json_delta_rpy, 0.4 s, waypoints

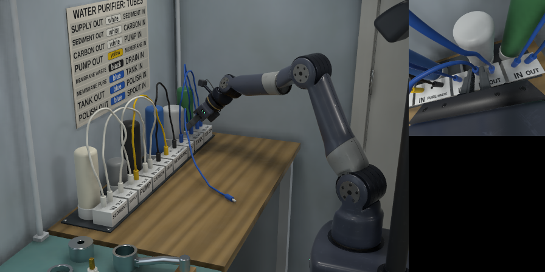R 689 -220 898, 71 -1 -71, 0 -100 1, 13. Base. Camera -53 1498 1526, 35 -87 -34, -93 -37 0

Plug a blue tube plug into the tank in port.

{"arm": {"position": {"x": -0.1, "y": -0.6, "z": -3.1}, "rotation": {"roll": 0.3, "pitch": -0.5, "yaw": 0.0}, "grip": 0.00}, "base": {"forward": 0.0, "left": 0.1, "turn_left": 0.0}}
